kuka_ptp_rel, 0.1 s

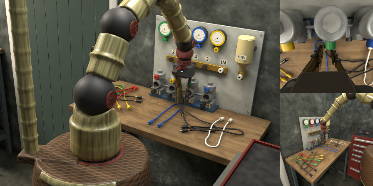R joints 21 34 20 82 -1 42 2, 657 -237 54, 4 -3 -100, -37 -93 1, 26. Torso joints 241. Base. Camera -915 -298 746, 91 15 -39, 18 -98 3

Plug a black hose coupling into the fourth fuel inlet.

PTP_REL {A1 0.97, A2 -1.89, A3 0.45, A4 1.86, A5 0.61, A6 -0.43, A7 -8.93}
